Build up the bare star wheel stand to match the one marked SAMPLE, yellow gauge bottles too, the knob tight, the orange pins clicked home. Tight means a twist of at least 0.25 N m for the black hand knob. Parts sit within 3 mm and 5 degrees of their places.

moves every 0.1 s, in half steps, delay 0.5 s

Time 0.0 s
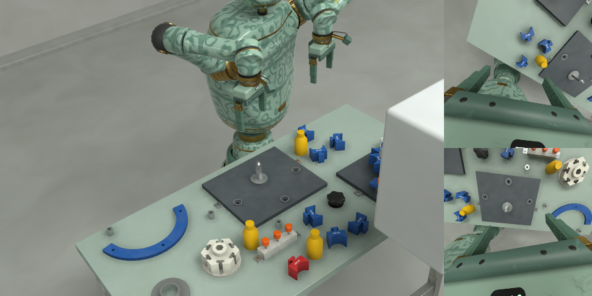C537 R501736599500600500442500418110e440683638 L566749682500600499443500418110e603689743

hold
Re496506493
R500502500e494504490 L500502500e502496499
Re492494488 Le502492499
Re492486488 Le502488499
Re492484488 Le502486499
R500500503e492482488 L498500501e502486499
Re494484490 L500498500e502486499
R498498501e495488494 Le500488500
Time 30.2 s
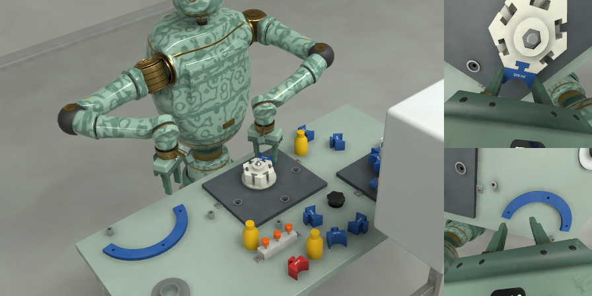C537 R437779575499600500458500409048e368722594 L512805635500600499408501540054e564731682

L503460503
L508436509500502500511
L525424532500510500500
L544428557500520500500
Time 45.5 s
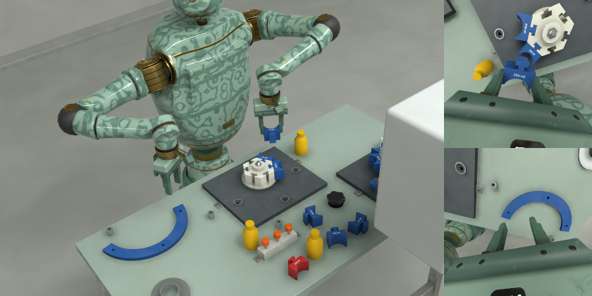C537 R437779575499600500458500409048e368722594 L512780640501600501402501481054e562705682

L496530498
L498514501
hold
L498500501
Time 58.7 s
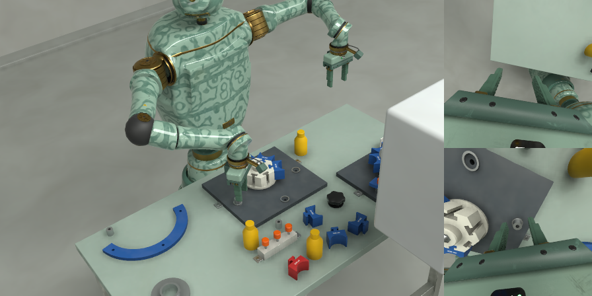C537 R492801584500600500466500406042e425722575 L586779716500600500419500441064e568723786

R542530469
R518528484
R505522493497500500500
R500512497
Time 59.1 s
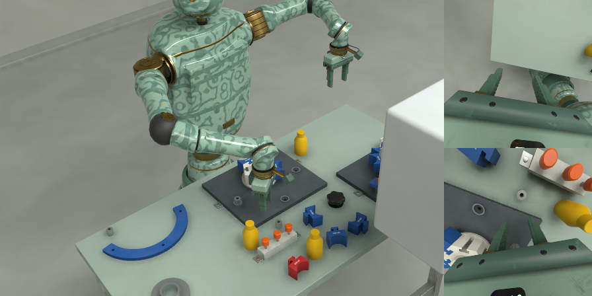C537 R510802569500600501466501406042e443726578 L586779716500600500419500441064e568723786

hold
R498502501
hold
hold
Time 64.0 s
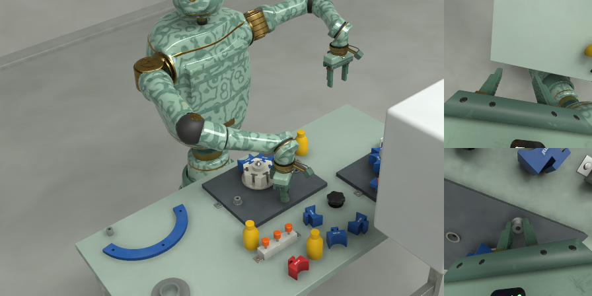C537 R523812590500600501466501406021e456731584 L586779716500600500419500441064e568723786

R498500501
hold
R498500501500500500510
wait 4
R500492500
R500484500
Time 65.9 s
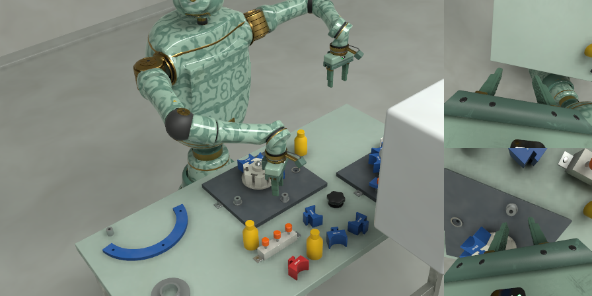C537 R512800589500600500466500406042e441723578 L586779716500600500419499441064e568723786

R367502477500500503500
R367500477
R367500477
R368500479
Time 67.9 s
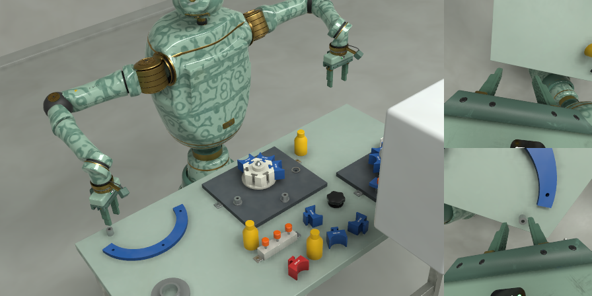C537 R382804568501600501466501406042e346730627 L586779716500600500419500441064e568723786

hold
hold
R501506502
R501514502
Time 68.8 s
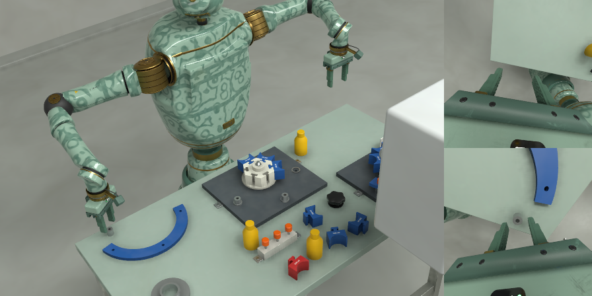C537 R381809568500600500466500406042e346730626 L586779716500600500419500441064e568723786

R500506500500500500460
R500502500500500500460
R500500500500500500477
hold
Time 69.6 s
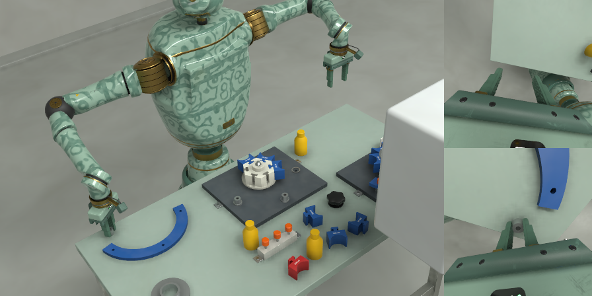C537 R381816568499600500466500406021e347732625 L586779716500600500419500441064e568723786

R548428516e496486501
R582408527e502480490 Le500500500
R609400535e511474470
R624406543e522472446
R629418545e535478430
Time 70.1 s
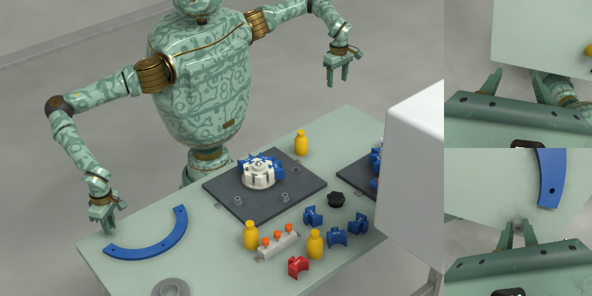C537 R383811569500600499466499406021e347730626 L585779716500600500419500441064e568723786

R627446546
R627474546
R628488548503500497500
R630496549
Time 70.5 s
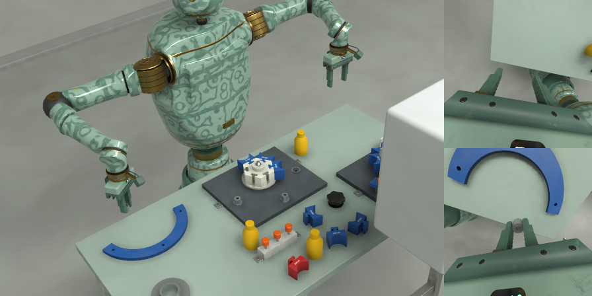C537 R404791575499600499466499406021e349726620 L586779716500600500419500441064e568723786

R628498551
R628500551e626494410
R628500551e636490422
R627498552e646486437
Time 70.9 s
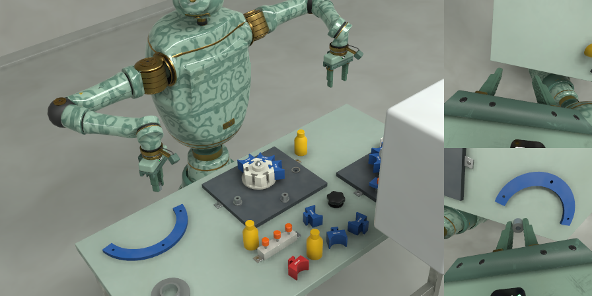C537 R430783584499600500466499406021e361723601 L586779716500600500419500441064e568723786

R626500555
R627498552
R625498553
R625498553
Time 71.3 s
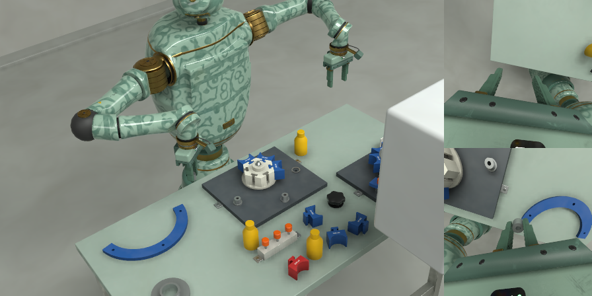C537 R453783593498600500466499406021e379723586 L586779716500600500419500441064e568723786

R626498555
R625500556
R623512557502500496500
R622528556
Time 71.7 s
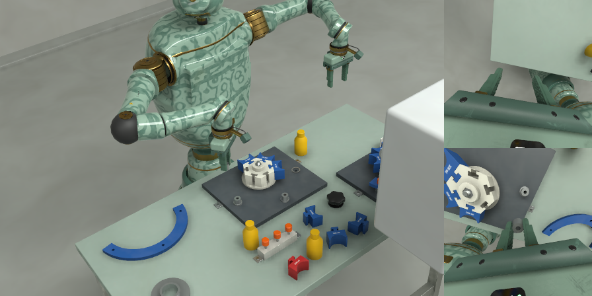C537 R483783604498600500466499406021e419720575 L586779716500600500419500441064e568723786

R621556554
R614580552e605568570
R590590544e577576565
R561582532
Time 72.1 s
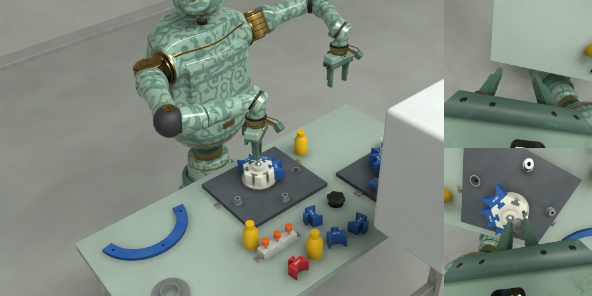C537 R509784615498600500466499406021e448719580 L586779716500600500419500441064e568723786

R530558516
R510532505
R503514500
hold
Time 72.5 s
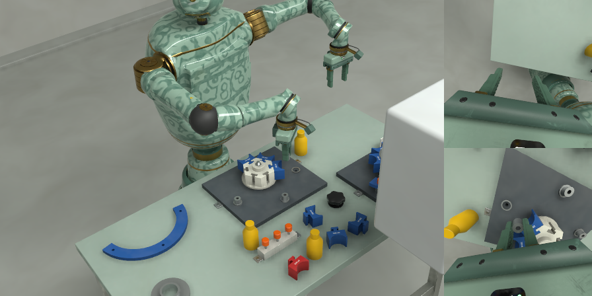C537 R532799625498600500466500406021e470731594 L586779716500600500419500441064e568723786

hold
hold
hold
hold
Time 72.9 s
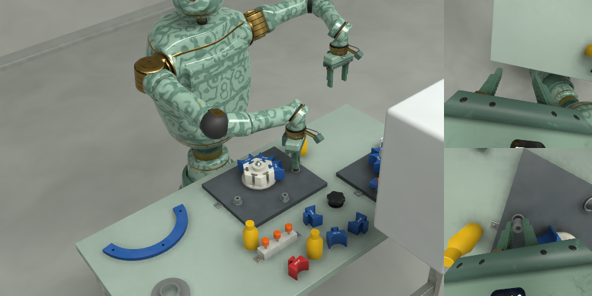C537 R536808627500600500466500406021e473738598 L586779716500600500419500441064e568723786

hold
R497500500
R497502500500500503500
R497504500
R500508500
R500510500
R498510501
R498510501
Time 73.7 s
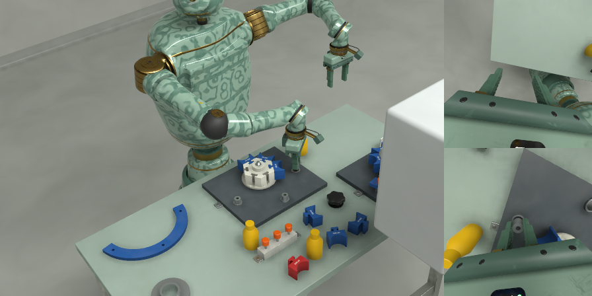C537 R536808627499600500466500406021e473738598 L586779716500600500419500441064e568723786

R500510500
R500508500
hold
R500500500
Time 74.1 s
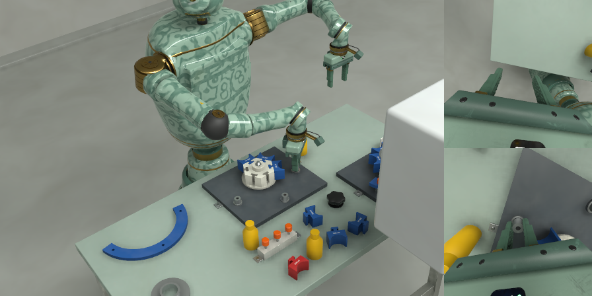C537 R536810627498600500466499406021e473739599 L586779716500600500419500441064e568723786

hold
hold
hold
hold
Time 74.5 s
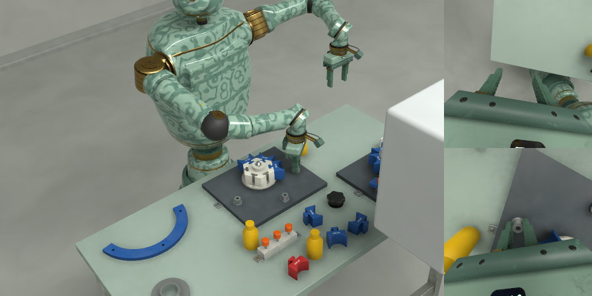C537 R536811627499600500466499406021e473740599 L586779716500600500419500441064e568723786

hold
R498500501500500500510
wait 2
R500494500
R500488500
R496468498
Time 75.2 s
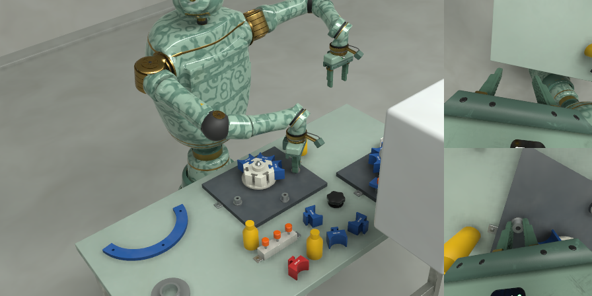C537 R536811627498600500466499406024e473740599 L586779716500600500419500441064e568723786

R493442495500498500526
R478420484500494500500
R454408468500488500500
R429416448500482500500
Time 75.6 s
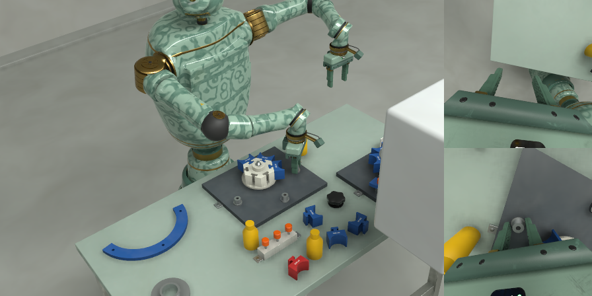C537 R536811627498600500466499406031e473739599 L586779716500600500419500441064e568723786

R409432434500476500500
R400454427501474502500
R396478426500472503500
R396494426500472503500
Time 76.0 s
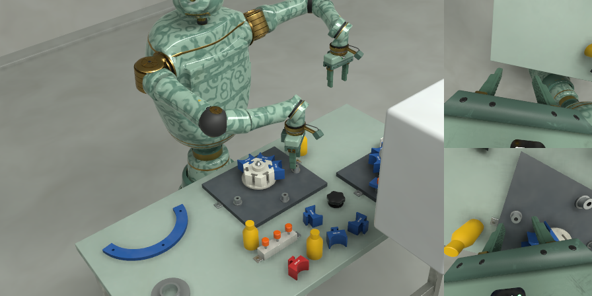C537 R533798625499600500469499405057e468729592 L586779716500600500419499441064e568723786

R394500425500472503500
R394500425501474502500
R395500424500474500500
R395500424498472501500
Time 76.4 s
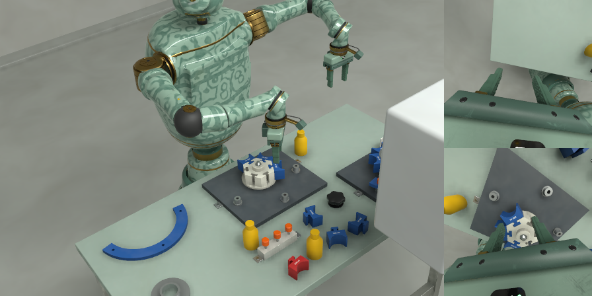C537 R514785611500600500486500401057e447723580 L586779716500600500419499441064e568723786

R394500425500472503500
R395502427500472503500
R396502426498472501500
R396502426498474501500
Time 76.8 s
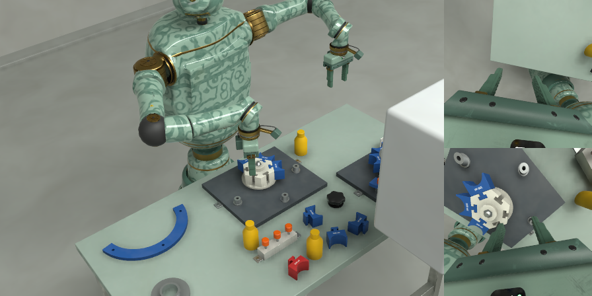C537 R492785596500600500505500400057e420725575 L586779716500600500419499441064e568723786

R395502424498474501500
R394512425500474500500
R396530428500474500500
R398556427498472501500
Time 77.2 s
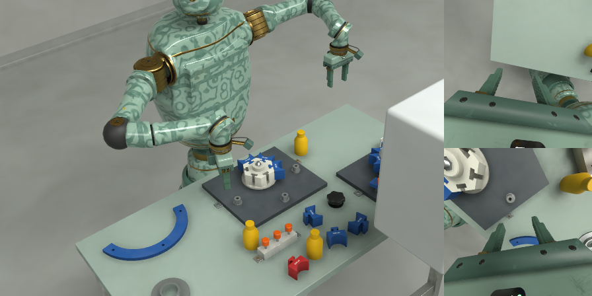C537 R470785581500600500526500403057e396726578 L586779716500600499419499441064e568723786

R402578429498474501500
R415586438498478501500
R434584454498482501500
R461564473498488501500
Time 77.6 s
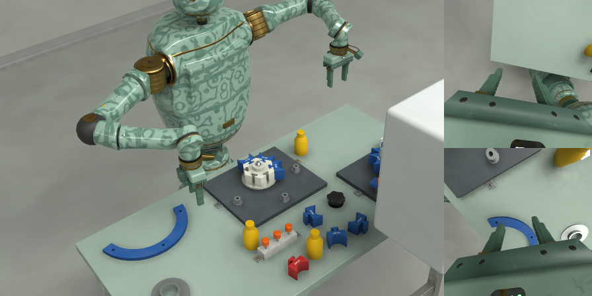C537 R448787565501600500544500410057e378725587 L586779716500600499419499441064e568723786

R482538489
R497518497499500498500
hold
R501502502
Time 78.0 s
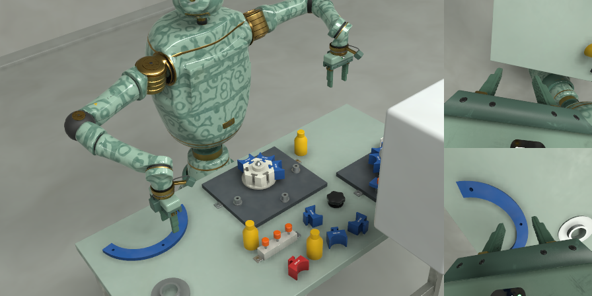C537 R429803552500600501559500419057e373727590 L586779716500600500419500441064e568723786

hold
hold
R500502500
R500510500
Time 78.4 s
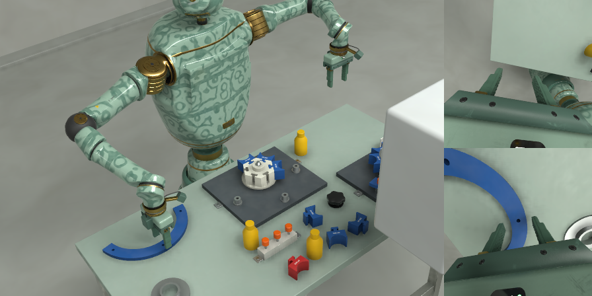C537 R425810549500600500562500421057e373728590 L586779716500600500419500441064e568723786

R498520501
R500526503
R501524502
R500516500
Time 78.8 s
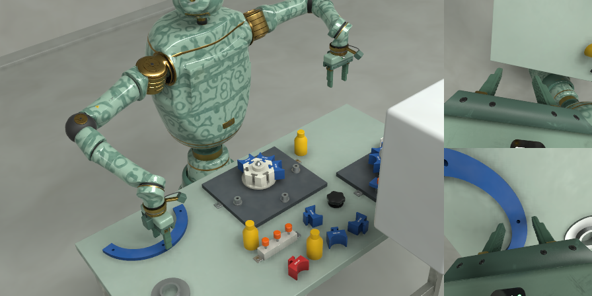C537 R425811549500600500562500421057e373728590 L586779716500600500419500441064e568723786

R500508500500500500460
R500502500500500500460
R500500500500500500460
R500498500500500500490
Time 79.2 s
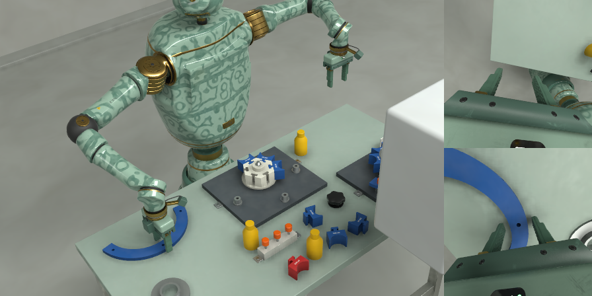C537 R425816549500600500562500421057e374729589 L586779716500600500419500441064e568723786

R500498500500500500490
R500492500500500500490
R501484502
R511462506
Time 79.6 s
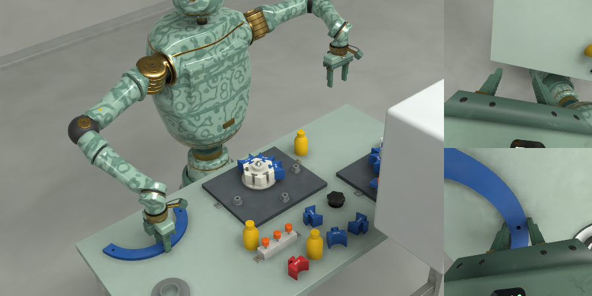C537 R425817549500600500562500421037e375730589 L586779716500600500419500441064e568723786

R526442512
R551426522501502502500
R576420533
R589418539
R593420541500500500500e545494472
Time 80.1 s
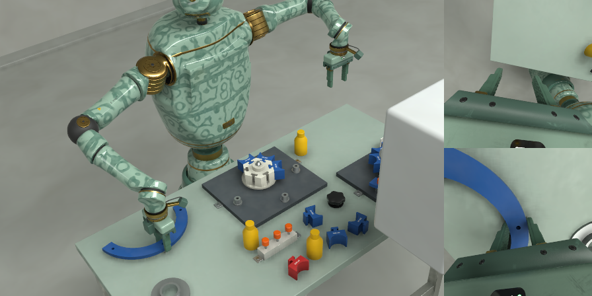C537 R426813550500600500562500421037e374729590 L586779716500600500419500441064e568723786

R596428541e561490466
R598442543
R596464541500502500500
R595482542
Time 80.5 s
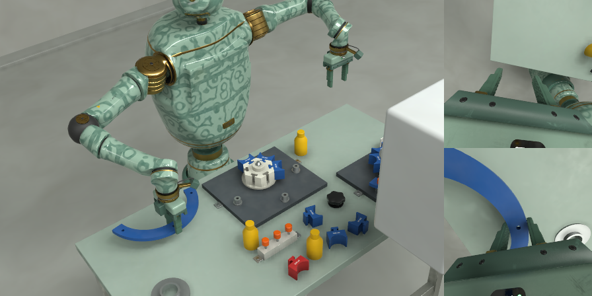C537 R440797556500600500561500421037e378727587 L586779716500600500419500441064e568723786

R595494542
R595498542
R595498542
R595498542500500500500
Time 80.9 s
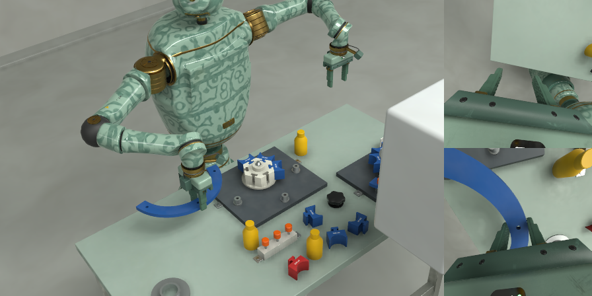C537 R458786563500600500561500420037e387726582 L586779716500600500419500441064e568723786

R593498541502502499500
R593500541
R595514542
R595530542500500500500
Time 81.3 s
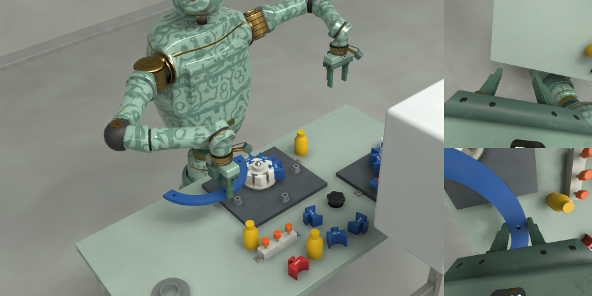C537 R481785573499600500560500420037e410727575 L586779716500600500419500441064e568723786

R592550542
R588566541
R571570534500502497500
R552564524
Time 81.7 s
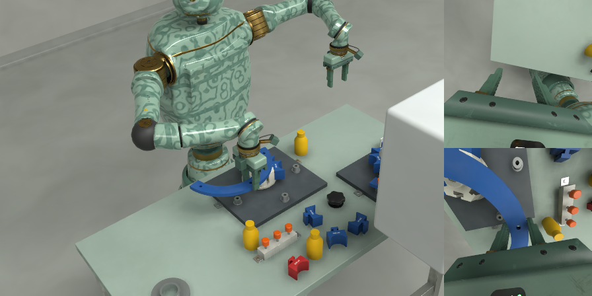C537 R502786581499600500559501419037e430728576 L586779716500600500419500441064e568723786

R526544512
R508524503
R499510498
hold
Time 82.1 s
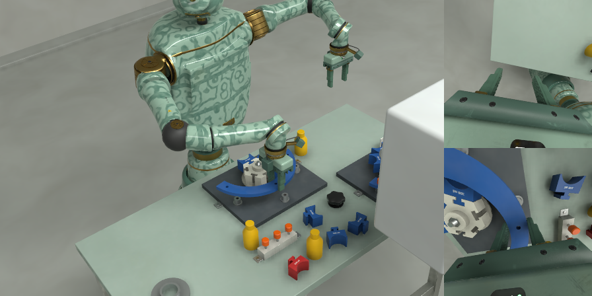C537 R518797588498600500559501419037e446733580 L586779716500600500419500441064e568723786

hold
R500498500
hold
hold
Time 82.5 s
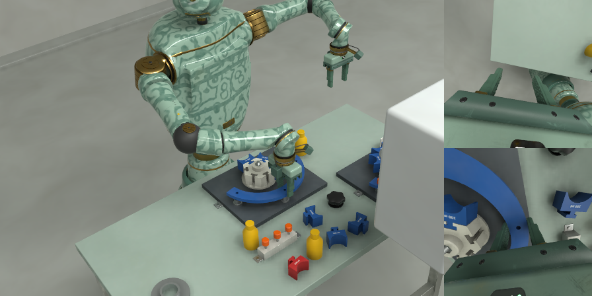C537 R523805590500600500558500419037e453739584 L586779716500600500419500441064e568723786

hold
R498498501
R498500504
hold
R500500503
R500502503
R498506501
R498508501
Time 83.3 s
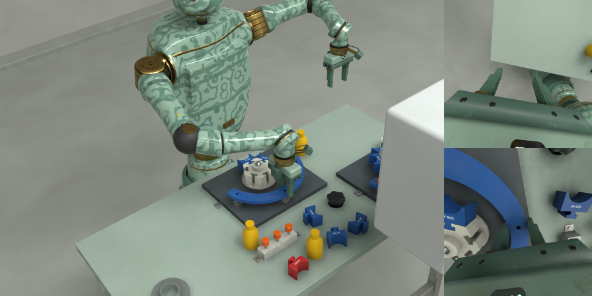C537 R523805590500600500558500419037e453740584 L586779716500600500419500441064e568723786

R498510501
R498508501
R500498500
hold
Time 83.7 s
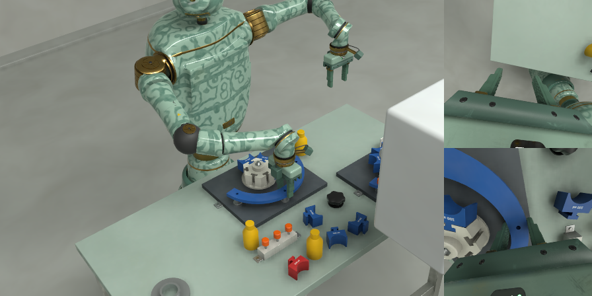C537 R523806591500600500558500419037e453740585 L586779716500600500419500441064e568723786

hold
R498498501
hold
hold
